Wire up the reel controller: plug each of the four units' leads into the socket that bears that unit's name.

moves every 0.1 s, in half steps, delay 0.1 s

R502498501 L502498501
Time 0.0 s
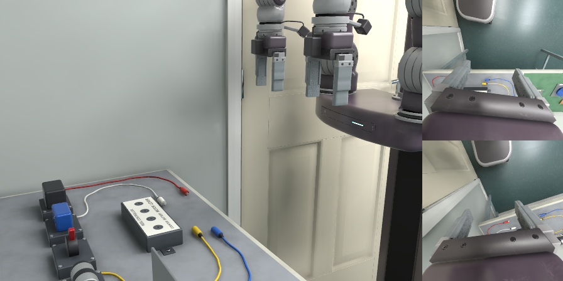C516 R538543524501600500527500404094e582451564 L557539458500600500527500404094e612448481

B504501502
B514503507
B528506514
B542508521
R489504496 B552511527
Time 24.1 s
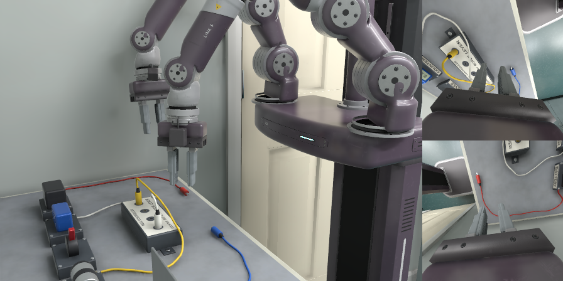C516 R463569510509598482410500456028e504461532 L485582457499600495599501485028e529472461

L546504458558452501500
L546508458556452505500
L546514460555454508500
L541520462552456514500
L534526468545460517500
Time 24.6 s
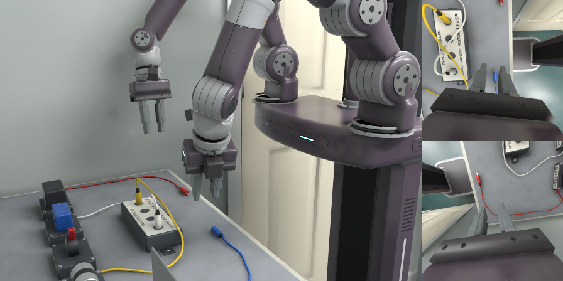C516 R463569510509598482410500456028e504461533 L496585446488590542596500527028e534473437

L528530472537466516500
L517530483522480511500
L509528493
L504518500500498500500
hold
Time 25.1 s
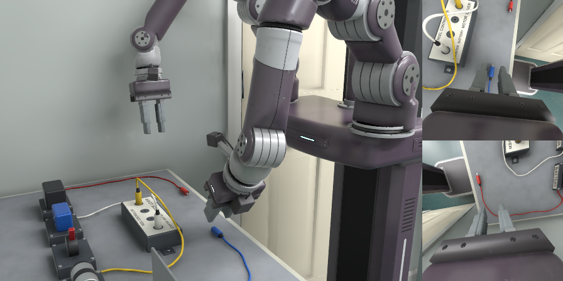C516 R463569509509598482410500456028e504461532 L501592441470576557589500546028e536483420

hold
hold
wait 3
L501500503
hold
hold
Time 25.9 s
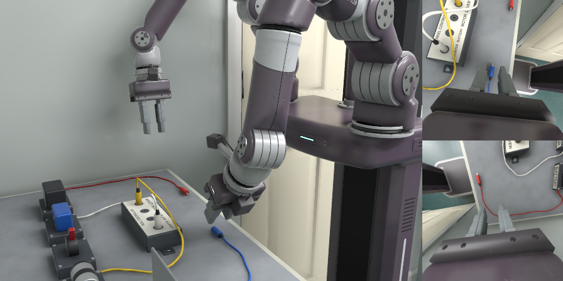C516 R463569510509598482410500456028e504461532 L501593441470577557589500546028e536483420

hold
L499514502
L499532502
L501536503502502501500
L502530501
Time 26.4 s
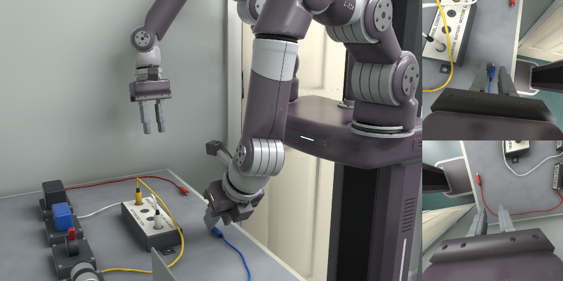C516 R463569510509598482410500456028e504461532 L500597441470577557589500546028e534486420

L502522501500500500500
L502514501
hold
hold
hold
L502498501500500500472
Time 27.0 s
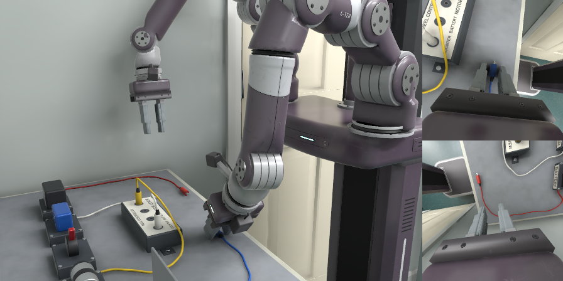C516 R463569510509598482410500456028e504461532 L500601441470576557589500546028e532491418

hold
hold
hold
L501486503498502499500
L500466506494504498500
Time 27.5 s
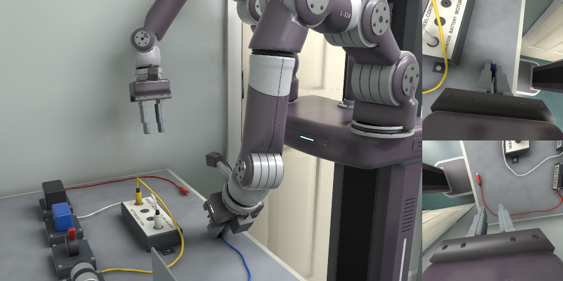C516 R463569510509598482410500456028e504461532 L500601441471577557589500546012e532491418

L495450513483514493500
L492448520469530486500
L489452528455542483500
L486456531450546485500
L481460533448546490500
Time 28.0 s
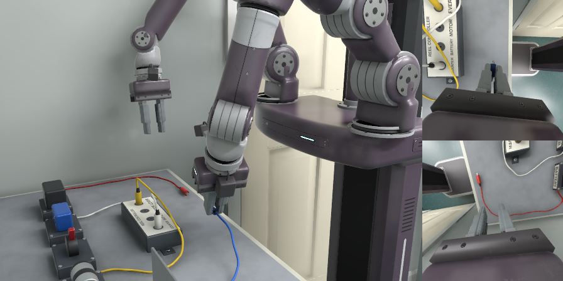C516 R463569510509598482410500456028e504461532 L499590446490591540597500524012e532478432

L480464535446544494500
L477468538447544499500
L477472538447544503500
L474474535448544507500
L470478533448546512500
